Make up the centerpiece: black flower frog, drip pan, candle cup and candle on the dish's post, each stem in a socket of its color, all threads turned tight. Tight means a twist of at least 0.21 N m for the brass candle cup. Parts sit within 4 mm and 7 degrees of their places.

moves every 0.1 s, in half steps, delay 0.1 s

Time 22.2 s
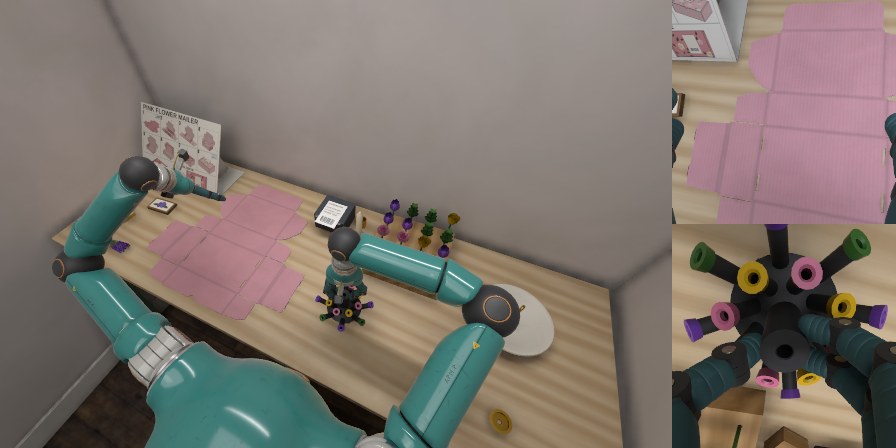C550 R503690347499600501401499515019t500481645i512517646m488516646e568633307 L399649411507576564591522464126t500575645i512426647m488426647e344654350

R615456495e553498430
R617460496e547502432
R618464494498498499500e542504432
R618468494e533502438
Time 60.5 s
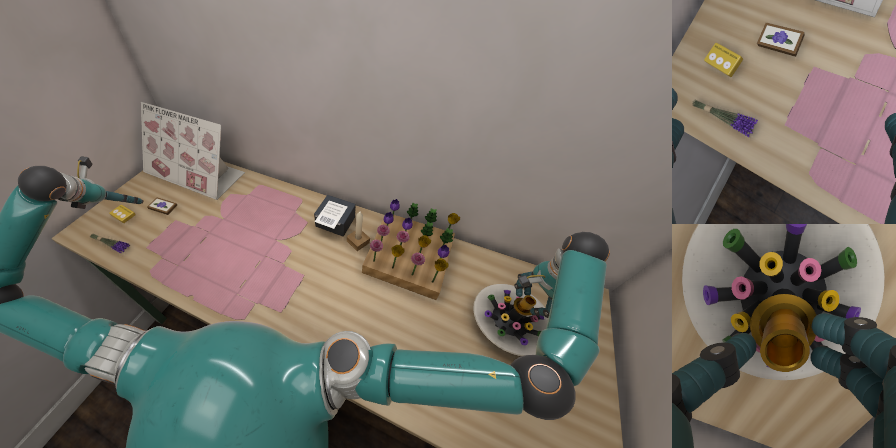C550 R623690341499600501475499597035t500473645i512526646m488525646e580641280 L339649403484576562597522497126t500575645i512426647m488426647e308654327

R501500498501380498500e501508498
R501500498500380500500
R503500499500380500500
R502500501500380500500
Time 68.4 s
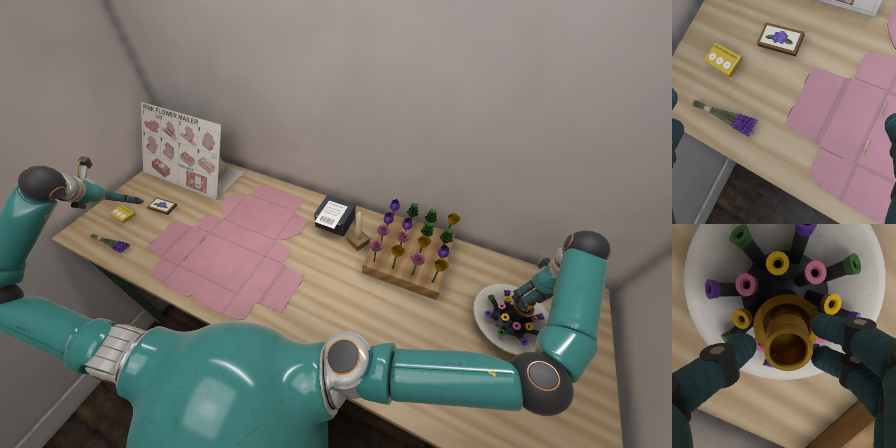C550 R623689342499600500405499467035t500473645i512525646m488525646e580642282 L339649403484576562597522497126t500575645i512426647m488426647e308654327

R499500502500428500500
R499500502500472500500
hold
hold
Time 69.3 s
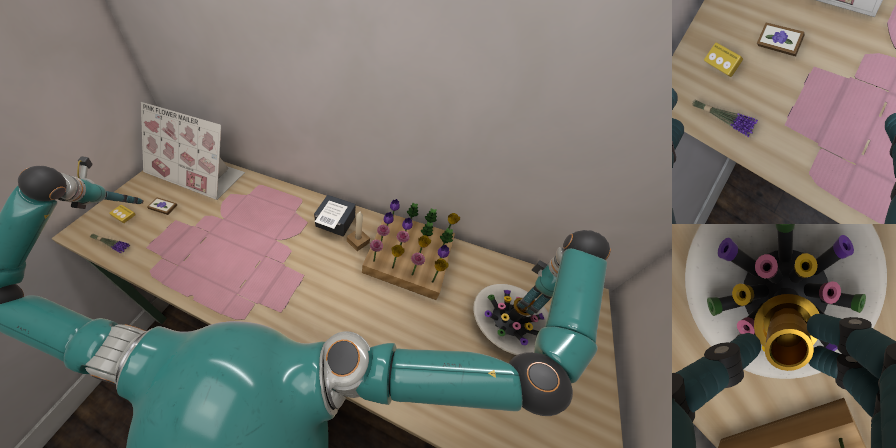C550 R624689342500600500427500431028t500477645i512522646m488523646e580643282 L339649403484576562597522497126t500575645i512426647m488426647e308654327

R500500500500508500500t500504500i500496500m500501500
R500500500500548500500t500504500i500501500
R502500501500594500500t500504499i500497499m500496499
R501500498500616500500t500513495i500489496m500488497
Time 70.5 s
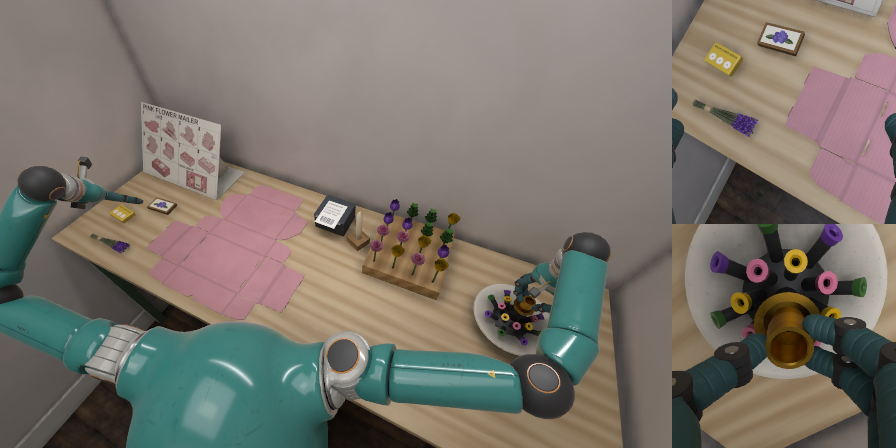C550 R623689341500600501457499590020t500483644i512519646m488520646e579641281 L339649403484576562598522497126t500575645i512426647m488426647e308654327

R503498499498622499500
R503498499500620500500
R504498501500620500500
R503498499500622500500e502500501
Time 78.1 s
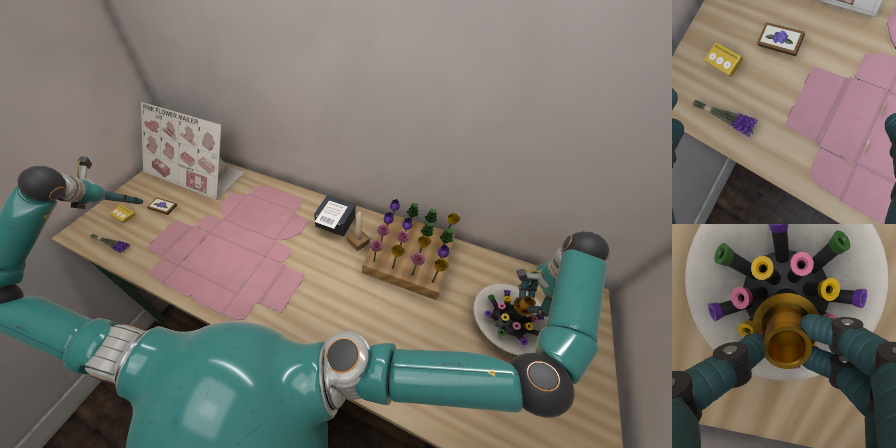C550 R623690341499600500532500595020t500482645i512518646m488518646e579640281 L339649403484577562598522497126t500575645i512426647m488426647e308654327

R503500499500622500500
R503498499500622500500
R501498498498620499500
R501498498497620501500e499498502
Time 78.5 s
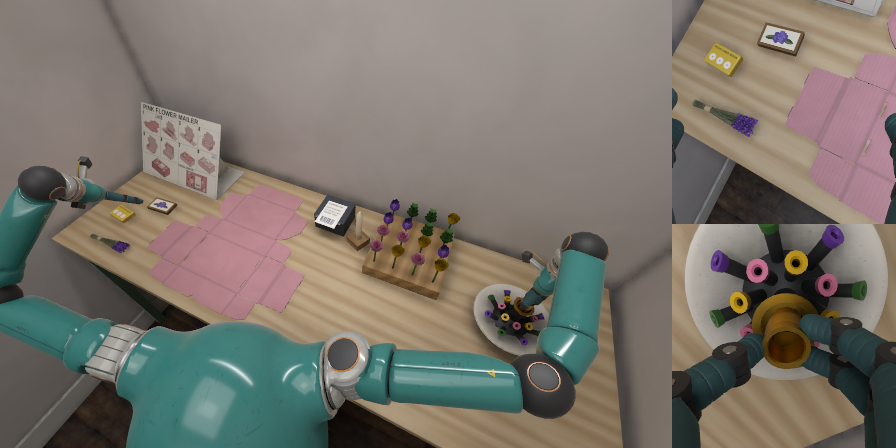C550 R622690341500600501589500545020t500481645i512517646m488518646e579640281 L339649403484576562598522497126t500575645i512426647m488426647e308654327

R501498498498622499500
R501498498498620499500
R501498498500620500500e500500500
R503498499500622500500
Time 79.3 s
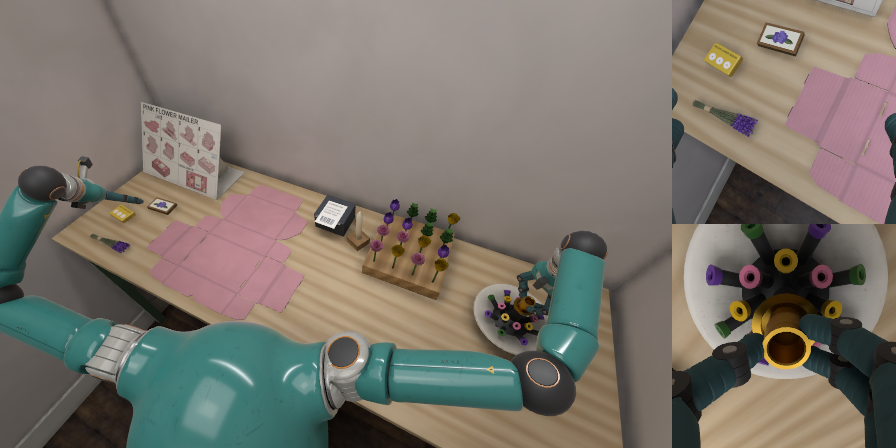C550 R623690342500600501527501404020t500481645i512517646m488518646e579639281 L339649403484577562597522497126t500575645i512426647m488426647e308654327

R500498500500572500500
R500498500500528500500
hold
hold
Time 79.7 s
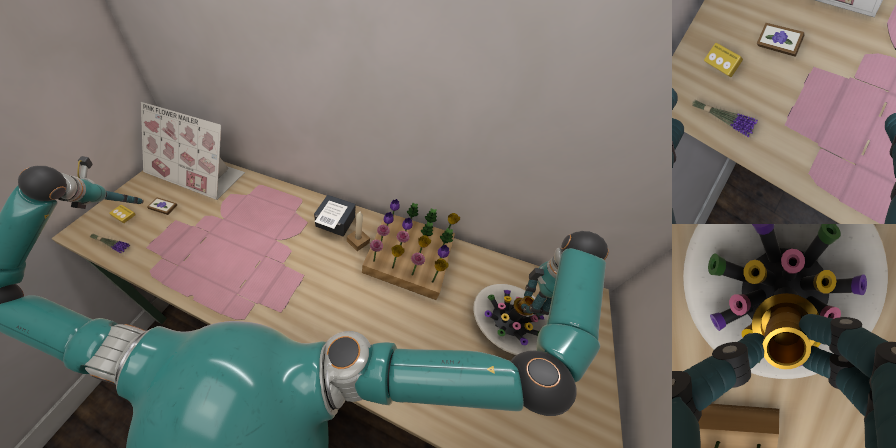C550 R623690342500600501473500404020t500481645i512517646m488518646e579639281 L339649403484576562597522497126t500575645i512426647m488426647e308654327

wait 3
R500496500
hold
hold
Rt500512495i500490496m500490497
R501494498t500499500i500499500m500499500
Rt500499500i500501500m500501500
R500496500500492500500t500498500i500503500m500503500
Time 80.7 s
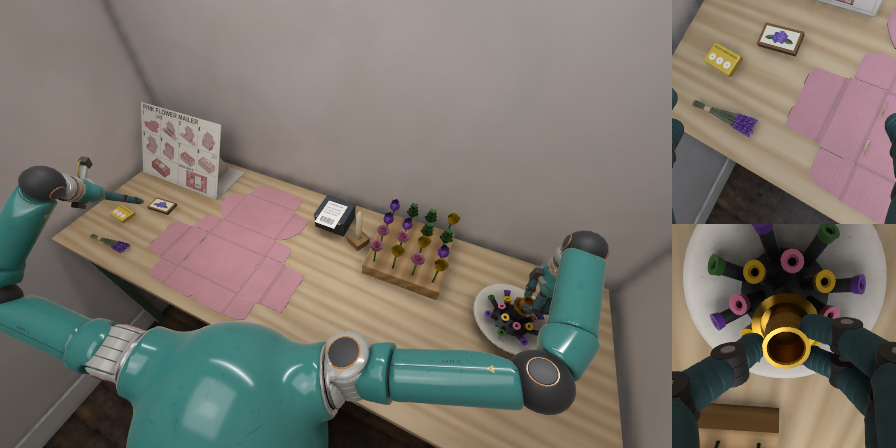C550 R623689342499600500474500404023t500479645i512519647m488520647e579639282 L339649403484577562597522497126t500575645i512426647m488426647e308654327

R498500499500450500500t500497500i500504500m500503500
R498502499500406500500t500495500i500506500m500505500
R498502499500386500500
R498502499500382500500
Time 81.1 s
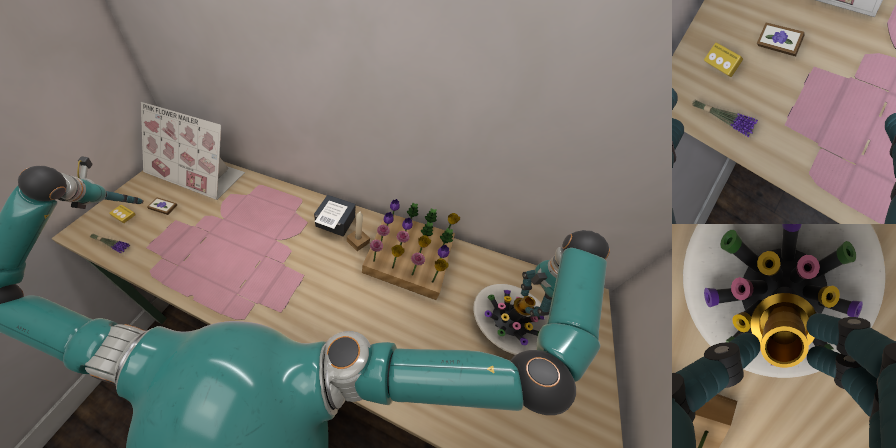C550 R623689342499600500519500402031t500475645i512523647m488523647e579639281 L339649403484576562597522497126t500575645i512426647m488426647e308654327

R498500499502380501500e501508496
R499500497502380501500
R499500497503378499500
R501500498501380498500
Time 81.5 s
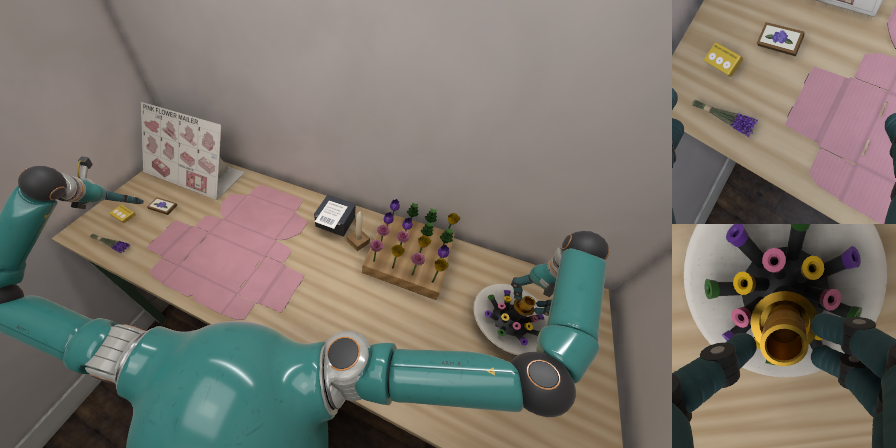C550 R623689341499600500588501452035t500473645i512525647m488525647e579640281 L339649403484577562597522497126t500575645i512426647m488426647e308654327

R501500498500380500500
R501500498500380500500e503506502
R501500498502380501500
R503500499502380501500
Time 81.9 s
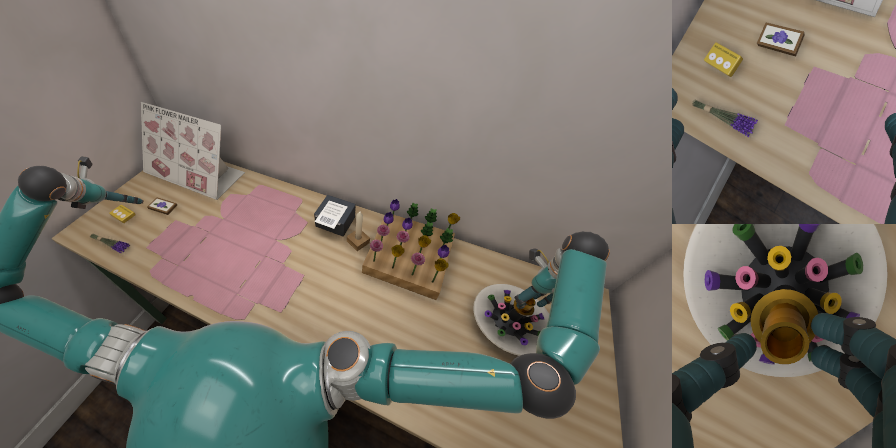C550 R623689341500600500593500538035t500473645i512525647m488525647e579640281 L339649403484577562597522497126t500575645i512426647m488426647e308654327

R503500499500380500500
R502500501500380500500e502508501
R502500501500380500500
R502500501502380501500
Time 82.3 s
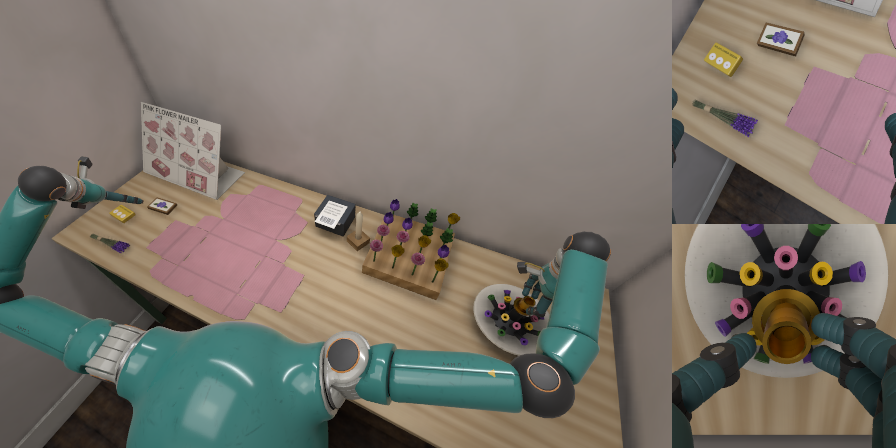C550 R623689341500600500529500596035t500473645i512525647m488525647e579641281 L339649403484577562597522497126t500575645i512426647m488426647e308654327

R502500501502380501500
R502500501500380500500
R502500501501382498500
R501500503502382501500e502508501
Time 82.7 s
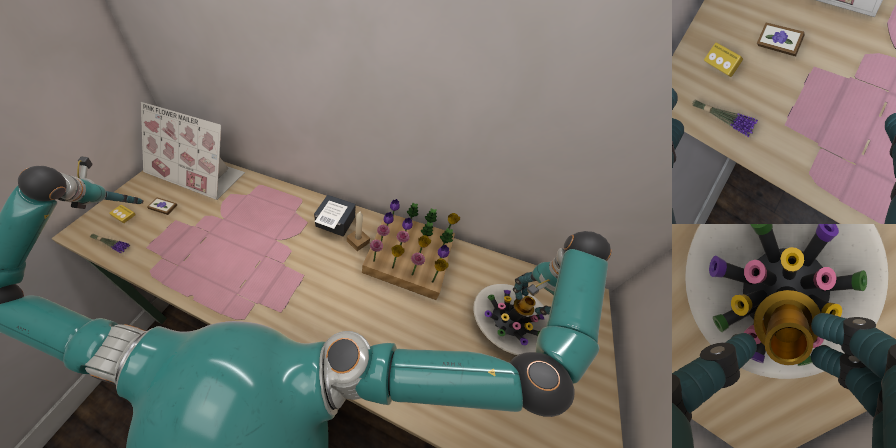C550 R624689341500600500436500577035t500473645i512525647m488525647e580641281 L339649403484577562597522497126t500575645i512426647m488426647e308654327

R499500502502380501500
R499500502500378500500
R500500500501380498500
R499500502502380501500
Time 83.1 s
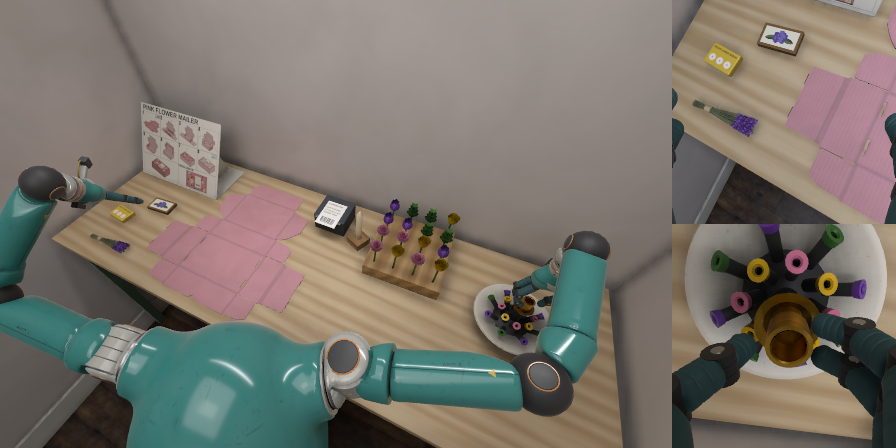C550 R624689342500600500401500510035t500473645i512525647m488525647e580642282 L339649403484576562597522497126t500575645i512426647m488426647e308654327

R499500502502380501500e502506501
R498500503500388500500
R499500502501430498500
R500500500500472500500
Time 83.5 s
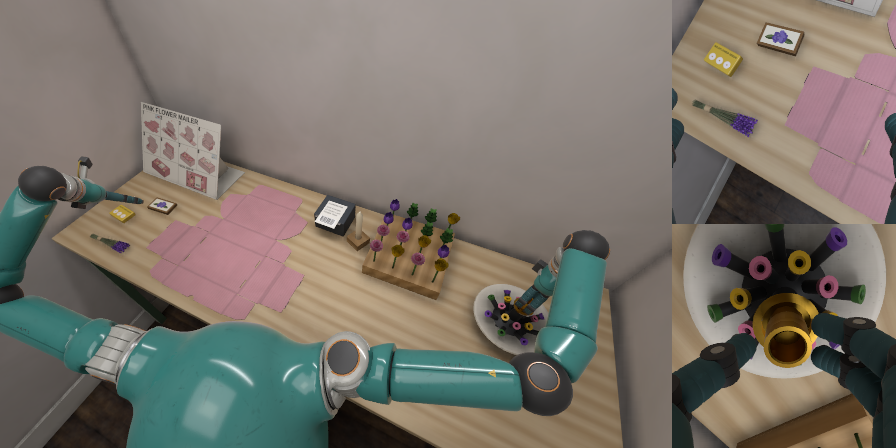C550 R623689342500600500425500434035t500473645i512525647m488525647e580643282 L339649403484577562597522497126t500575645i512426647m488426647e308654327

hold
hold
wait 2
R500502500
hold
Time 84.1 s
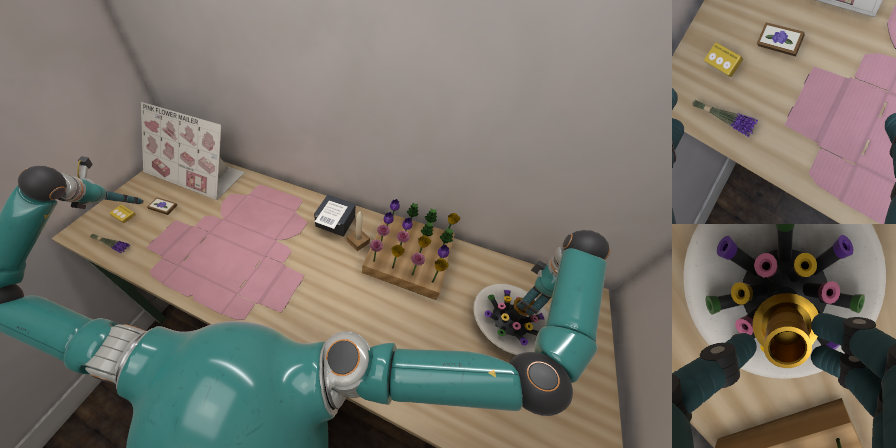C550 R623689342499600500428500430035t500473645i512525647m488525647e580642282 L339649403484576562597522497126t500575645i512426647m488426647e308654327

hold
hold
Rt500505500i500495500m500494500
R497502501
Ri500495500m500494500
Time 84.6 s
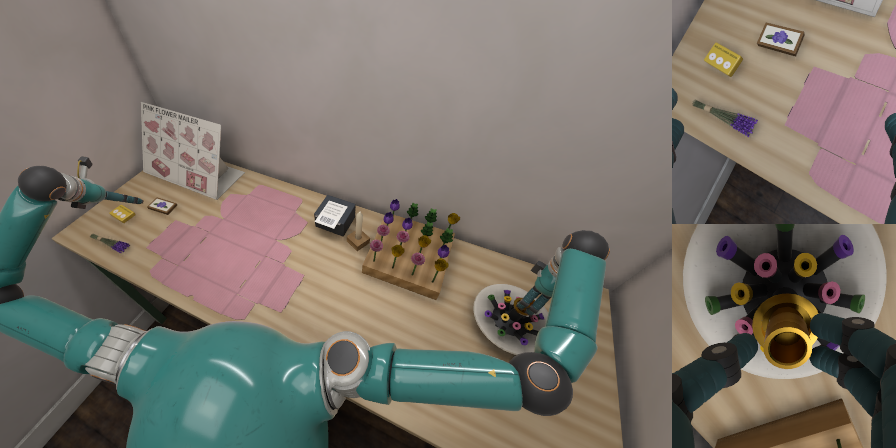C550 R623690342499600500428500430030t500476645i512523647m488523647e580642282 L339649403484576562597522497126t500575645i512426647m488426647e308654327

Rt500505500i500494500m500494500
Ri500494500m500494500
R502500501501508498500t500501500i500499499m500498499
R502500501501546498500t500510496i500492496m500492496
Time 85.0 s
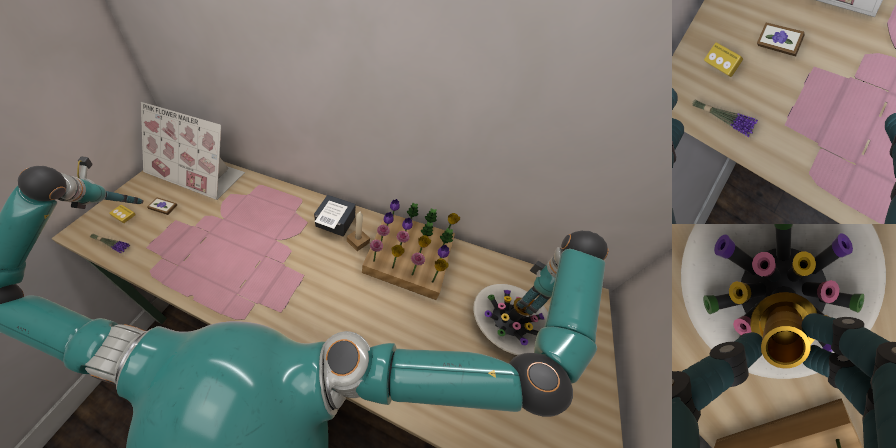C550 R623690342499600500428500431023t500479646i512519647m488519648e580643282 L339649403484576562597522497126t500575645i512426647m488426647e308654327

R503500502500586500500t500520491i500485493m500484493
R504500501500606500500t500525488i500479492m500478491
R504500501500610500500e502502501
R503500499500612500500i500479492
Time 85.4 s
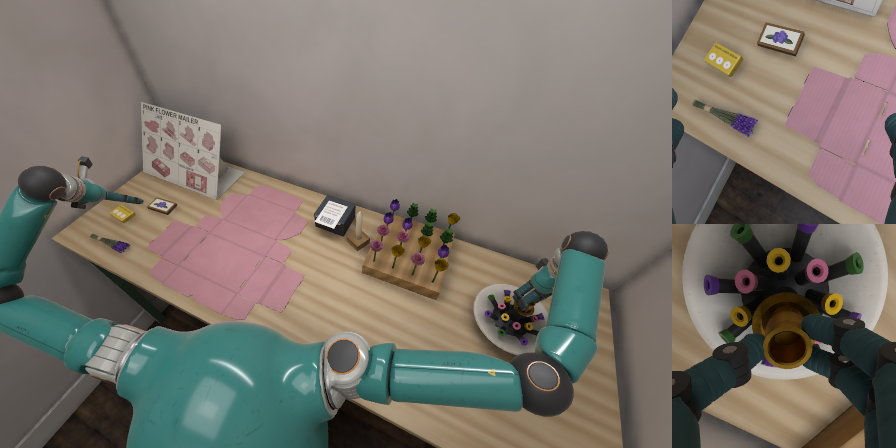C550 R623690342500600500401500486020t500482644i512519646m488518646e580642281 L339649403484577562598522497126t500575645i512426647m488426647e308654327

R504500498500610500500
R504500498498610499500
R504500498498612499500
R504500498500612500500e500502500
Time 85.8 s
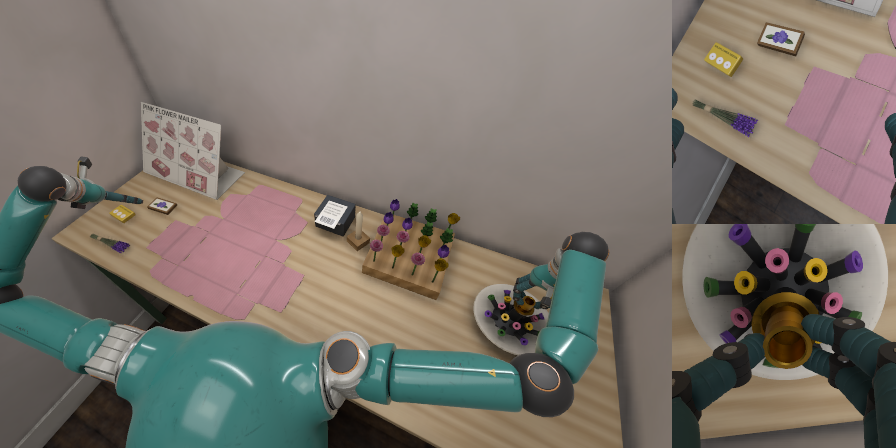C550 R623690342500600500421500562019t500482644i512519646m488518646e580641281 L339649403484577562598522497126t500575645i512426647m488426647e308654327

R504500498500612500500
R504500498500612500500
R504500498498612499500
R502500497498612499500
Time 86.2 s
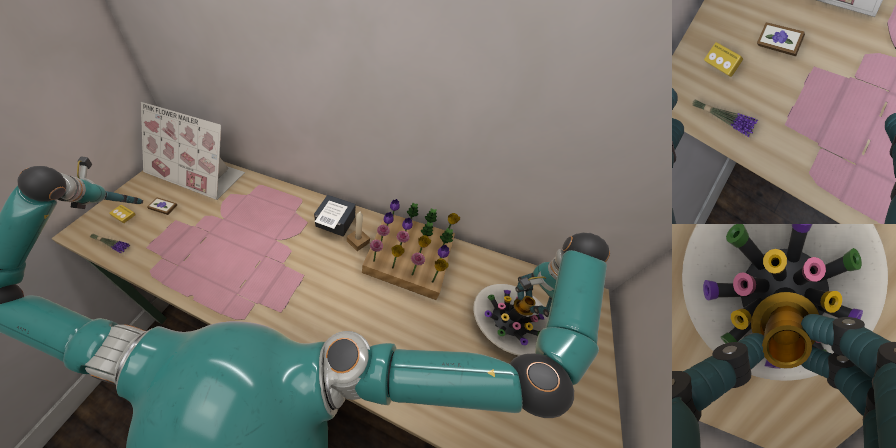C550 R623690341499600501492499600019t500482644i512519646m488517646e579641281 L339649403484577562598522497126t500575645i512426647m488426647e308654327

R502500497500610500500e501502496
R502500497500612500500
R502502497498612499500
R502502497497612501500
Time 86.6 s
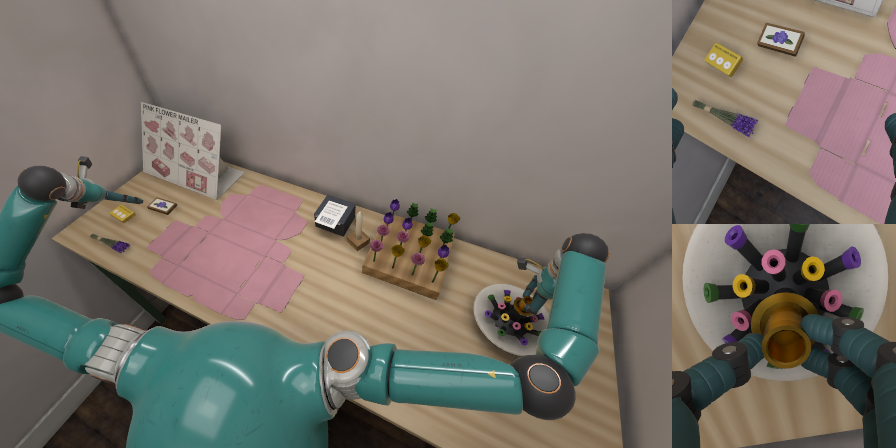C550 R623690341500600501567500574019t500481645i512518646m488517646e579641280 L339649403484576562597522497126t500575645i512426647m488426647e308654327

R502500497499604502500
R502502497500566500500
hold
hold
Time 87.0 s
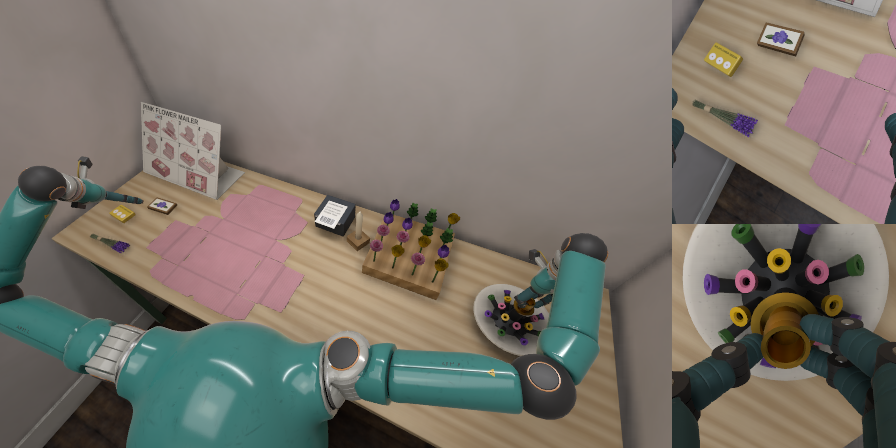C550 R623690341500600501597500525019t500481645i512518646m488516646e579640280 L339649403484577562598522497126t500575645i512426647m488426647e308654327

hold
R502500497497540501500e502506501
R501500496497574501500
R501502496500556500500
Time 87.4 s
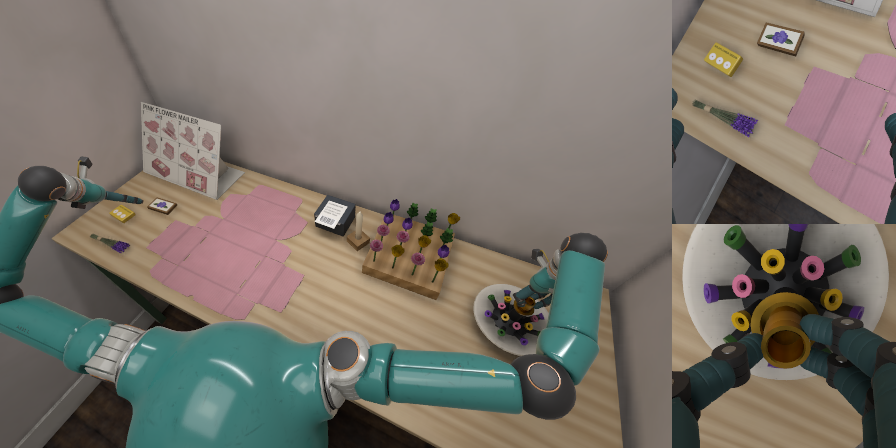C550 R622690341500600500600500506019t500481645i512518646m488516646e579640280 L339649403484577562598522497126t500575645i512426647m488426647e308654327

R501500496500522500500
hold
hold
R501502496499532502500
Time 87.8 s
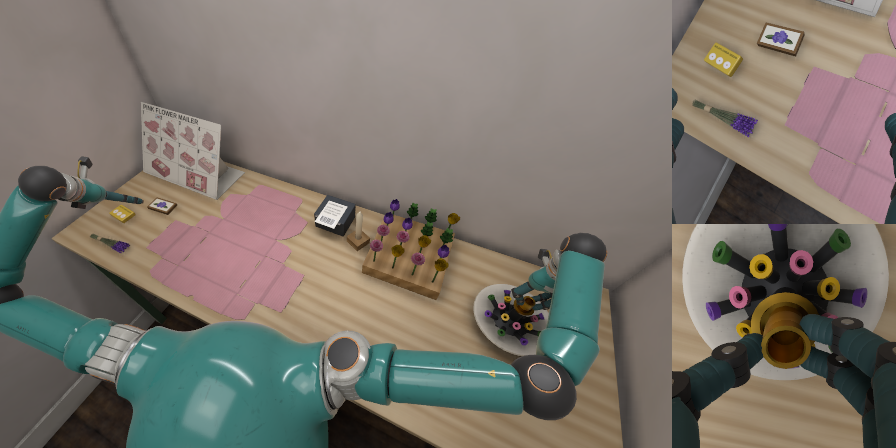C550 R622690341500600501599500490019t500481645i512518646m488516646e579640280 L339649403484577562597522497126t500575645i512426647m488426647e308654327

R501502496499556502500
R501500496499544502500
R501500498m500483493
hold
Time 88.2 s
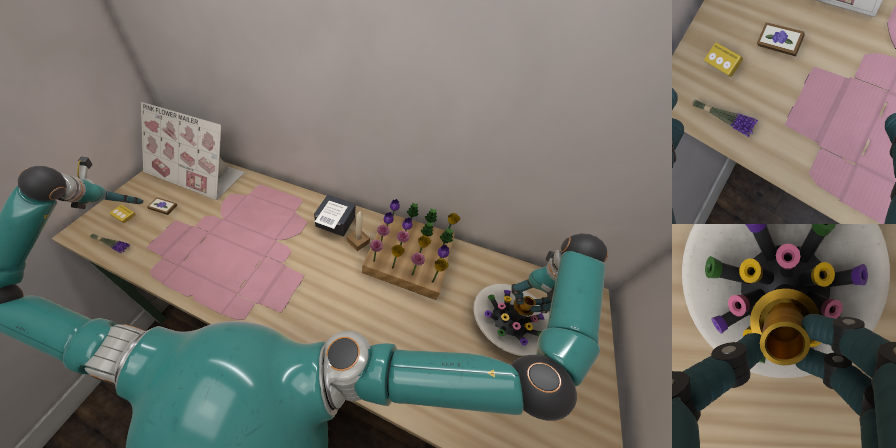C550 R622690341499600501593501464018t500481645i512519646m488514645e579639280 L339649403484577562598522497126t500575645i512426647m488426647e308654327

Rm500486494
Rt500519492i500484494m500489496
Rt500507498i500494499m500496499
Rt500499500i500501500m500501500
R502498501t500498500i500502500m500502500
R502498501t500498500i500503500m500503500
Rt500497500i500504500m500504500
Rt500491500i500508500m500512500
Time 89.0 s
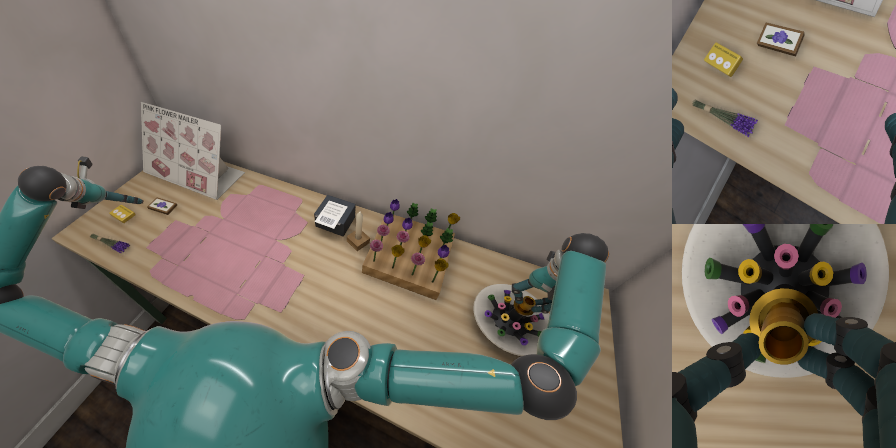C550 R622690341499600501593501464025t500477645i512521647m488516646e579639280 L339649403484576562597522497126t500575645i512426647m488426647e308654327

Rt500491500
Rt500496500
hold
Rm500502501
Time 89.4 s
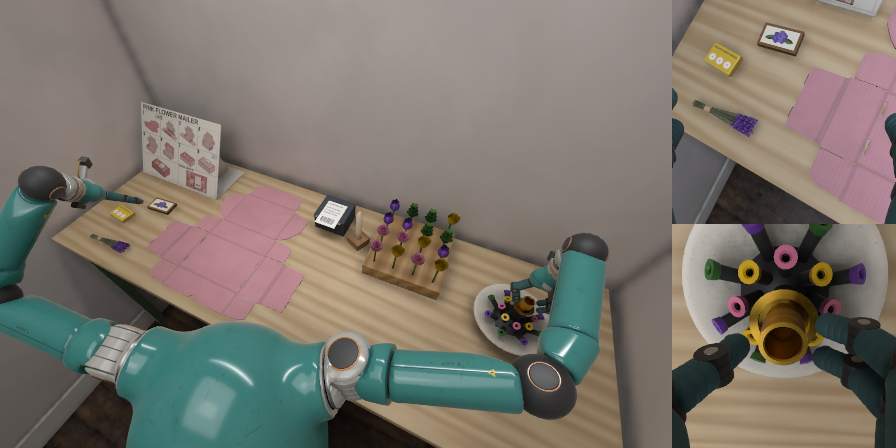C550 R623690341499600501593501464042t500469645i512528647m488527646e579639280 L339649403484576562597522497126t500575645i512426647m488426647e308654327

R500498500
R500484500
R500468500501500498500
R498454499509500497500
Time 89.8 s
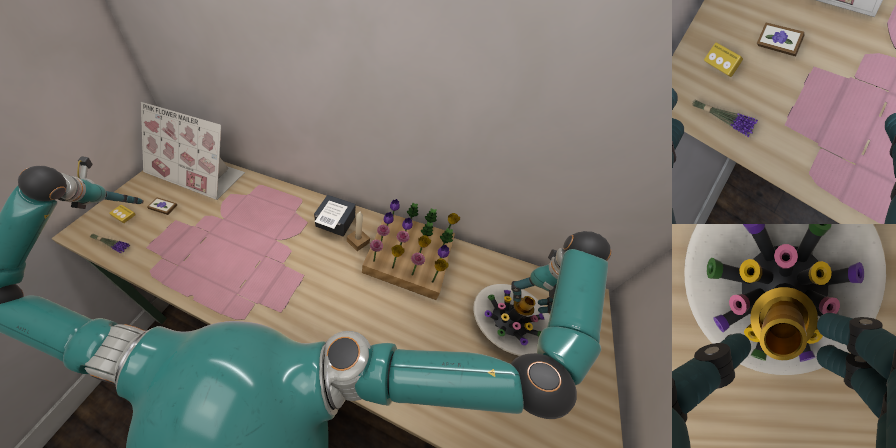C550 R623688341499600501593501464042t500470645i512529647m488529647e579639280 L339649403484577562597522497126t500575645i512426647m488426647e308654327

R499446497519500496500
R499456497524500497500
R499476497521500498500
Re496510481
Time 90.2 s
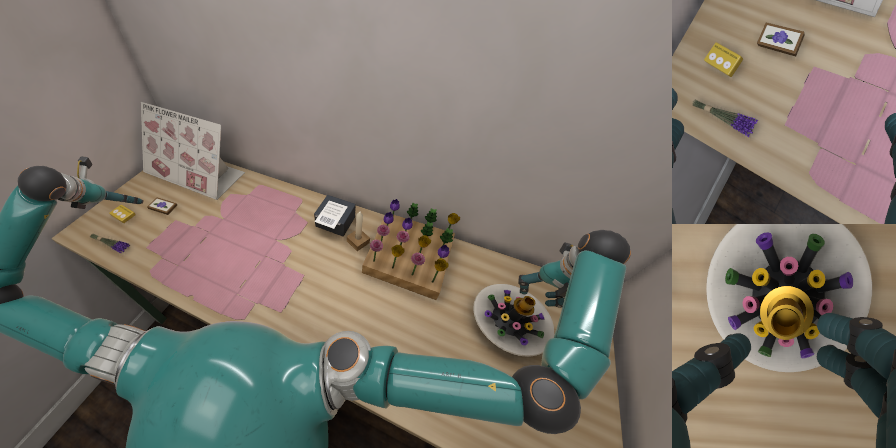C550 R622678341502599514593503464042t500470645i512529647m488529647e578639276 L339649403484576562597522497126t500575645i512426647m488426647e308654327

R500498500504500501500
hold
hold
L500498500
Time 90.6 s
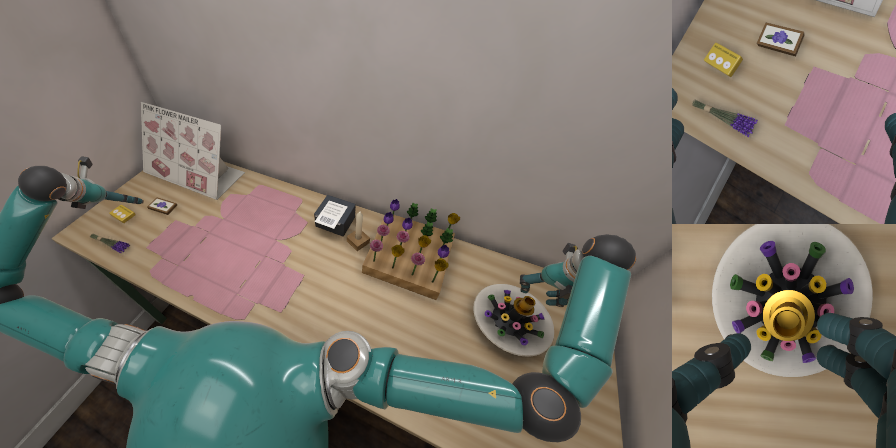C550 R622677341502598518593505464042t500470645i512529647m488529647e577640273 L339649403484577562597522497126t500575645i512426647m488426647e308654327

R500490500e494474498 L499488497e501490498
R500472500e491444496 L499470497503500499500e499472494
R499454497501500498500e490426493 L499452497e498452489
R499442497503500499500e490424493 L499444497e500438486
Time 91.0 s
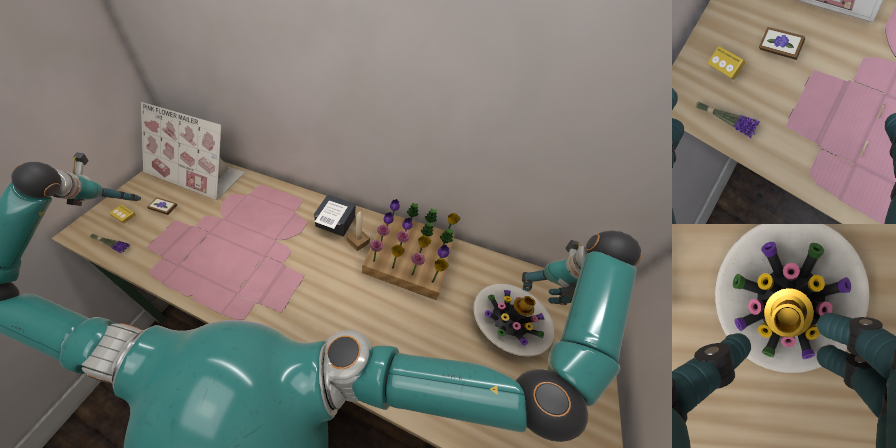C550 R622673341502598518593505464042t500470645i512529647m488529647e576635273 L339644403484576563598522498126t500575645i512426647m488426647e308651326

R499442497e492430497 L499442497500500500500e501432481
R500448500e497438498 L499448497e500434478
R502456501e499442497 L501456498e500436476
R501460503e501444496 L500462500e499432470
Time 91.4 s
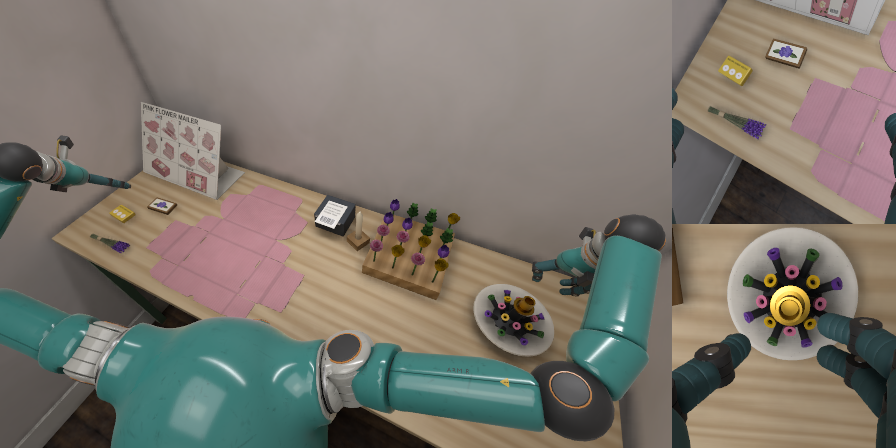C550 R622661340502598519593505464042t500470645i512529647m488529647e575620272 L339632402484576564598522498126t500575645i512426647m488426647e308637323

R499468502e503446495 L501472503e499428463
R501486503498500499500e503458499 L500490507497500501500e499434466
R501504503496500499500e501478506 L500506507e502464482
R499508504 Le501494498
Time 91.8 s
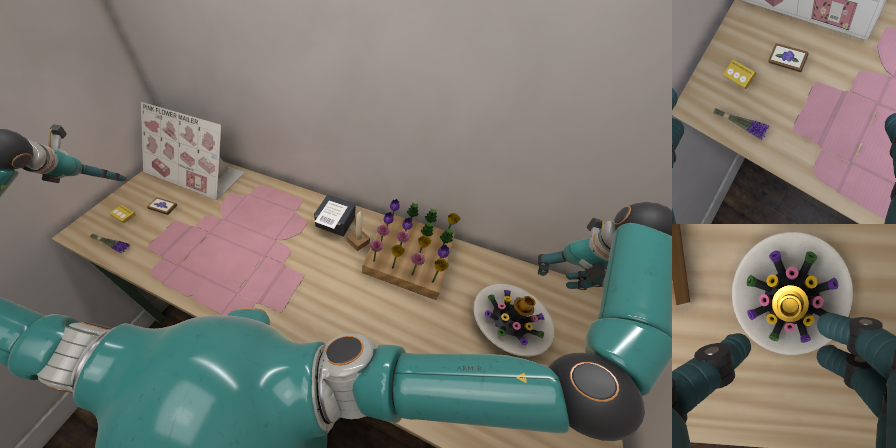C550 R622656340502598518593505464042t500470645i512529647m488529647e575608271 L339628403484576563597522498126t500575645i512426647m488426647e308621315

hold
hold
hold
R496498502500498500500t500499500i500501500m500501500
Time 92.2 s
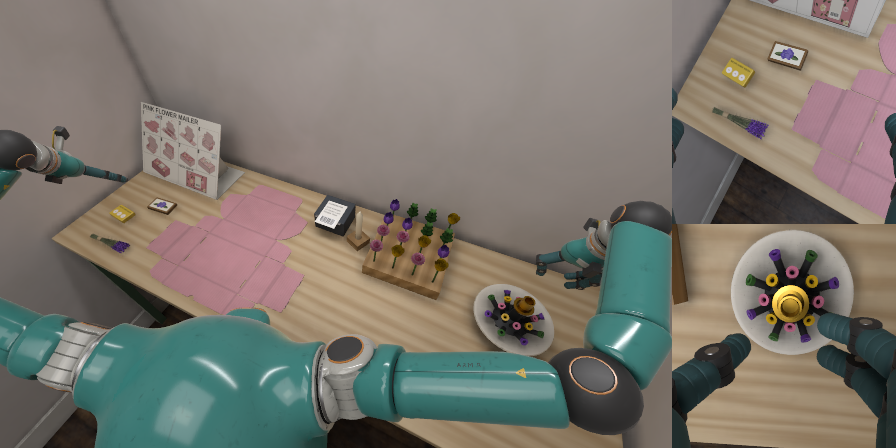C550 R622657341502599517593504464042t500470645i512529647m488529647e575608272 L339629403484576562597522498126t500575645i512426647m488426647e309621315

R486500510500496500500
R457502531498492499500
R429502550498490499500
R409504566497486498500 L500500500
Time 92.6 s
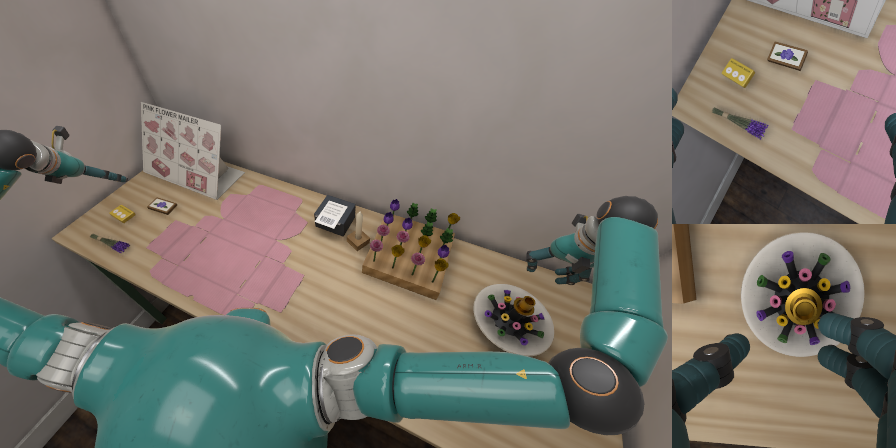C550 R616657345502599516595504468044t500469645i512530647m488530647e575608272 L339628403484576563597522498126t500575645i512426647m488426647e308621315

R402504571495482497500
R400506574494480498500
R400506574496480499500
R398506573497480498500
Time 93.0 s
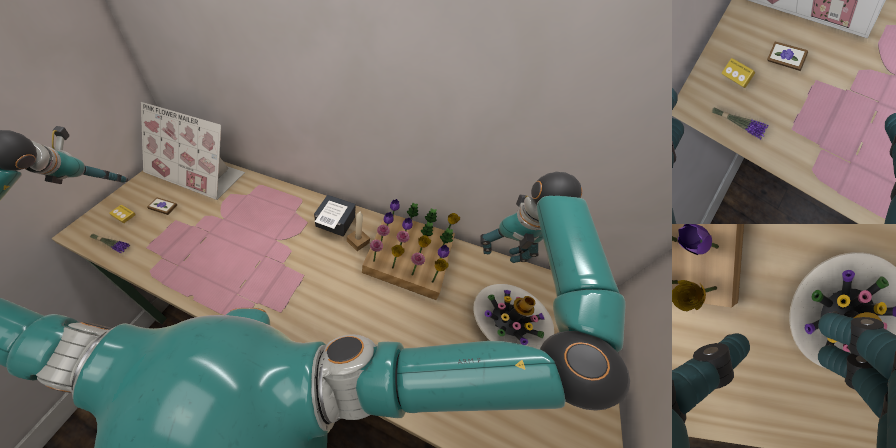C550 R595658361502599513598501480044t500469645i512530647m488530647e577610279 L339629403484576563597522498126t500575645i512426647m488426647e308621315

R398504573497480498500
R400504574496478499500
R400506574496478499500e498540598
R400508574494478498500e487534603
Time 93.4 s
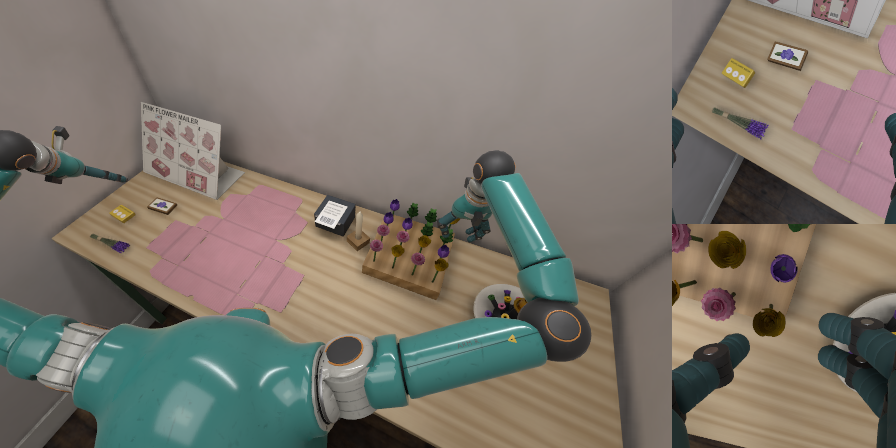C550 R573659376501599510600499496044t500469645i512530647m488530647e580619296 L339629403484576563597522498126t500575645i512426647m488426647e308621315

R398508573494476498500
R398508573494478501500
R398508573494478501500
R400510574496478499500e447504597
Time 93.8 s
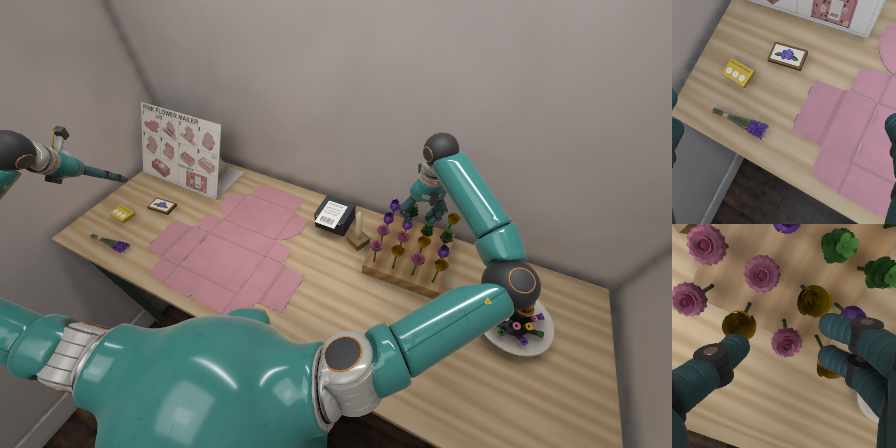C550 R551661392500600506599499513044t500469645i512530647m488530647e575626319 L339629403484576563597522498126t500575645i512426647m488426647e308621315

R399512576497480501500e439494592
R398512573497482501500e432486584
R400514572497482501500e424492581
R409520566497484501500e426502573
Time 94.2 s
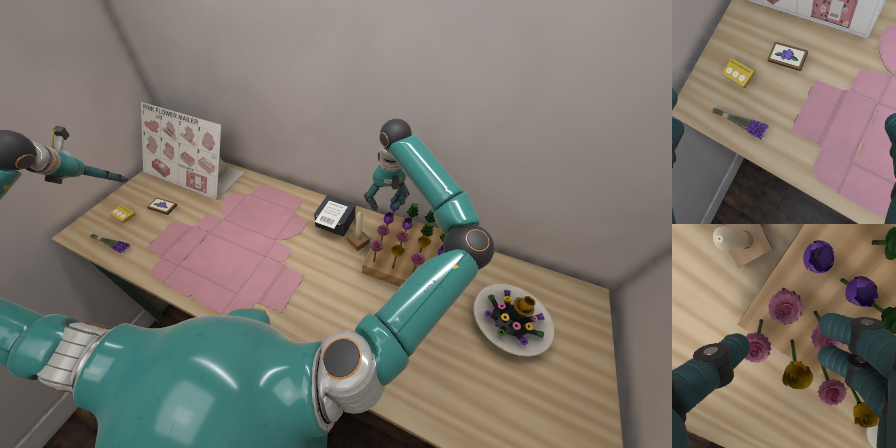C550 R526664409500600502596499529044t500469645i512530647m488530647e558625343 L339628403484576563597522498126t500575645i512426647m488426647e308621315

R423526556497486501500
R455522534500492500500
R480512515502496501500
L501498498
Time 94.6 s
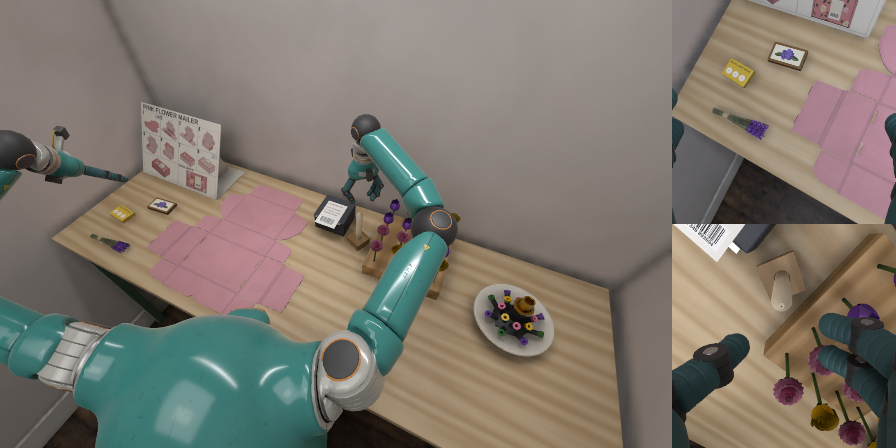C550 R515668417500600501594500535044t500469645i512530647m488530647e548627352 L339629404484576563597522498126t500575645i512426647m488426647e308621315

hold
hold
hold
R500510500t500505500i500495500m500495500
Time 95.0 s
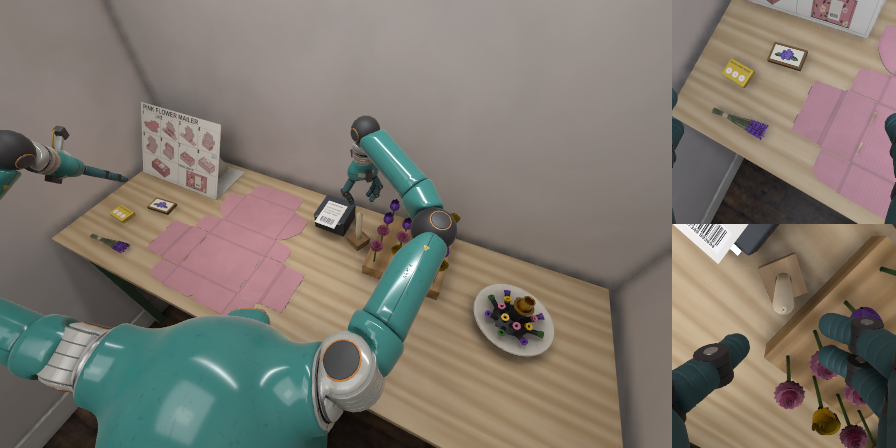C550 R515669417500600501593500535044t500469645i512530647m488530647e548628352 L339629403484576563597522498126t500575645i512426647m488426647e308621315

R499522502
R498532503t500502500i500499500m500499500
R497538505t500506499i500495499m500494499
R497546505499500497500t500501500i500499500m500499500
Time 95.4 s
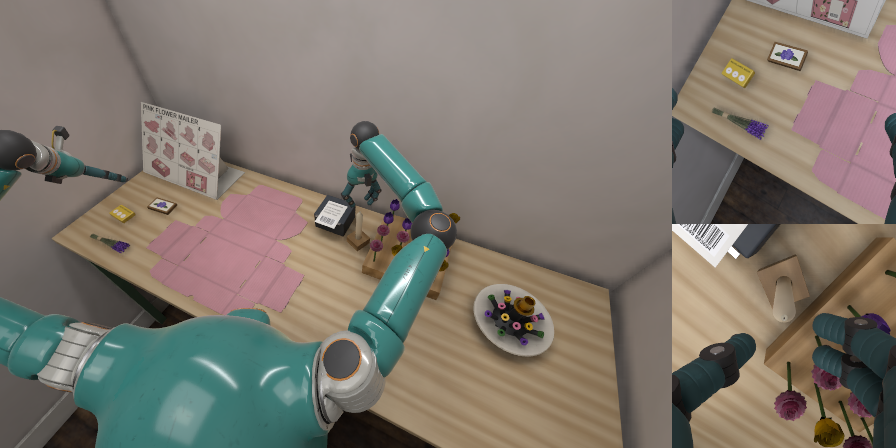C550 R514674418500600501594500535036t500473645i512526647m488526647e548630352 L339628403484576563597522498126t500575645i512426647m488426647e308621315

R497550505t500506499i500494499m500494499
R499552502t500499500i500501500m500501500
R500552500i500501500m500501500
R500548500
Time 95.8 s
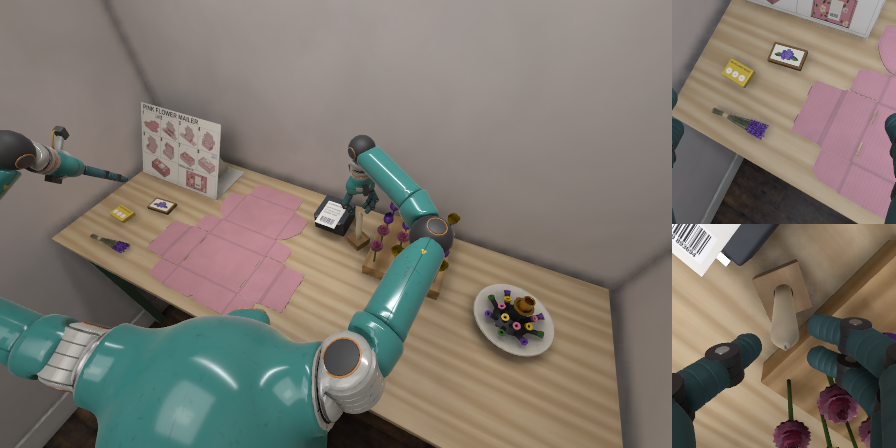C550 R514685419501600500594499535030t500476645i512523646m488523646e549635353 L339629403484576563597522498126t500575645i512426647m488426647e308621315

R499542502
R500534500
R500526500
R500514500
